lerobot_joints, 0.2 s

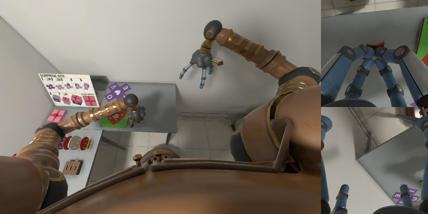R joints 67 79 -85 113 82 -99 -45, 611 -372 1129, 0 0 -100, 0 100 0, 195, tips 0 -110 179, 109 0 179, 0 109 179, -109 0 179. L joints 50 54 -111 122 49 -93 14, 461 87 877, 0 0 -100, -44 90 0, 7, tips 0 14 179, 14 0 179, 0 -13 179, -13 0 179. Torso joints 460. Base. Camera 101 -15 1686, 47 -9 -88, -19 -98 0
{"right_j1.pos": 67.3, "right_j2.pos": 78.6, "right_j3.pos": -84.6, "right_j4.pos": 113.4, "right_j5.pos": 81.6, "right_j6.pos": -99.3, "right_j7.pos": -45.1, "right_grip.pos": 100, "right_thumb_x.pos": 0.0, "right_thumb_y.pos": -109.6, "right_thumb_z.pos": 178.9, "right_index_x.pos": 109.4, "right_index_y.pos": 0.0, "right_index_z.pos": 179.0, "right_middle_x.pos": 0.0, "right_middle_y.pos": 109.4, "right_middle_z.pos": 179.0, "right_ring_x.pos": -109.4, "right_ring_y.pos": 0.0, "right_ring_z.pos": 179.0, "left_j1.pos": 49.8, "left_j2.pos": 54.2, "left_j3.pos": -111.3, "left_j4.pos": 122.0, "left_j5.pos": 49.0, "left_j6.pos": -93.2, "left_j7.pos": 13.8, "left_grip.pos": 4, "left_thumb_x.pos": 0.0, "left_thumb_y.pos": 13.7, "left_thumb_z.pos": 179.0, "left_index_x.pos": 14.0, "left_index_y.pos": -0.1, "left_index_z.pos": 178.9, "left_middle_x.pos": 0.3, "left_middle_y.pos": -13.3, "left_middle_z.pos": 179.3, "left_ring_x.pos": -13.0, "left_ring_y.pos": 0.4, "left_ring_z.pos": 179.3, "t1.pos": 459.8, "forward.pos": 0.0, "left.pos": 0.0, "turn_left.pos": 0.0}

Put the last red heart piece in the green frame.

{"right_j1.pos": 67.3, "right_j2.pos": 78.6, "right_j3.pos": -84.6, "right_j4.pos": 113.4, "right_j5.pos": 81.6, "right_j6.pos": -99.3, "right_j7.pos": -45.1, "right_grip.pos": 100, "right_thumb_x.pos": 0.0, "right_thumb_y.pos": -109.6, "right_thumb_z.pos": 178.9, "right_index_x.pos": 109.4, "right_index_y.pos": 0.0, "right_index_z.pos": 179.0, "right_middle_x.pos": 0.0, "right_middle_y.pos": 109.4, "right_middle_z.pos": 179.0, "right_ring_x.pos": -109.4, "right_ring_y.pos": 0.0, "right_ring_z.pos": 179.0, "left_j1.pos": 54.0, "left_j2.pos": 51.6, "left_j3.pos": -109.6, "left_j4.pos": 122.2, "left_j5.pos": 47.8, "left_j6.pos": -96.0, "left_j7.pos": 24.6, "left_grip.pos": 0, "left_thumb_x.pos": 0.0, "left_thumb_y.pos": 8.1, "left_thumb_z.pos": 176.2, "left_index_x.pos": 5.5, "left_index_y.pos": -0.2, "left_index_z.pos": 174.5, "left_middle_x.pos": 0.2, "left_middle_y.pos": -3.7, "left_middle_z.pos": 174.7, "left_ring_x.pos": -4.5, "left_ring_y.pos": 0.4, "left_ring_z.pos": 174.6, "t1.pos": 459.7, "forward.pos": 0.1, "left.pos": 0.1, "turn_left.pos": 0.0}
